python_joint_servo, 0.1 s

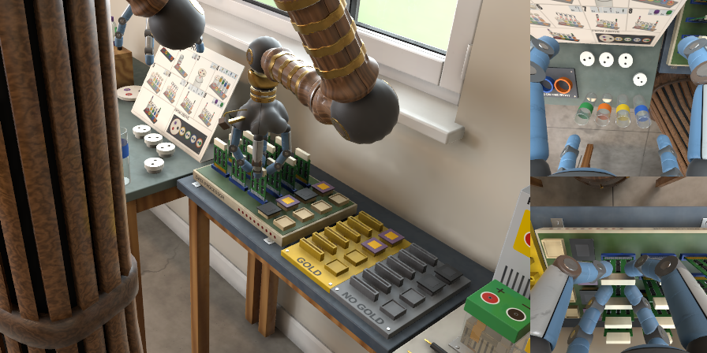R joints 46 33 -103 97 32 -89 32, 511 -44 94, 0 0 -100, 89 45 0, 32, tips 0 -25 179, 25 0 178, 0 26 178, -26 0 178. L joints -47 43 84 111 -44 -107 67, 597 347 297, 3 2 -100, 49 -87 0, 195, tips 0 110 179, 110 0 179, 0 -110 179, -110 0 179. Torso joints 592. Base. Camera -545 -709 791, 74 45 -50, 55 -84 5
right.servo_j([0.807, 0.581, -1.799, 1.697, 0.563, -1.552, 0.556])
right.gripper.move(0.032)
right.move_thumb(0.000, -0.025, 0.179)
right.move_index(0.025, 0.000, 0.178)
right.move_middle(0.000, 0.026, 0.178)
right.move_ring(-0.026, 0.000, 0.178)
left.servo_j([-0.829, 0.743, 1.462, 1.932, -0.774, -1.872, 1.168])
left.gripper.move(0.195)
left.move_thumb(0.000, 0.110, 0.179)
left.move_index(0.110, 0.000, 0.179)
left.move_middle(0.000, -0.110, 0.179)
left.move_ring(-0.110, 0.000, 0.179)
torso.move(0.592)
base.move(0.000, 0.000, 0.000)

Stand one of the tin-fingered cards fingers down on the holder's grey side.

right.gripper.move(0.023)
right.move_thumb(0.000, -0.020, 0.179)
right.move_index(0.021, 0.000, 0.178)
right.move_middle(0.000, 0.022, 0.178)
right.move_ring(-0.022, 0.000, 0.178)
